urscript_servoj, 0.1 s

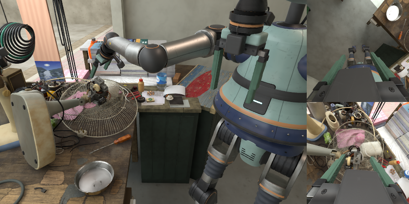R joints 88 4 92 99 103 51 151, 299 -695 297, 0 -62 -79, -98 -17 13, 80. L joints 129 12 -94 91 128 -94 79, 348 -2 483, 0 0 -100, 0 -100 0, 80. Torso joints 392. Camera 786 185 723, -59 -61 -53, -72 70 1
servoj([1.5334, 0.0675, 1.6129, 1.7275, 1.7988, 0.8925, 2.6323]) # right
rq_move(0) # right
servoj([2.2487, 0.2093, -1.6399, 1.5924, 2.2340, -1.6340, 1.3811]) # left
rq_move(0) # left
set_torso([0.392])

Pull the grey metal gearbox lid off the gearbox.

servoj([1.5320, 0.0689, 1.6197, 1.7297, 1.8103, 0.8865, 2.6385]) # right
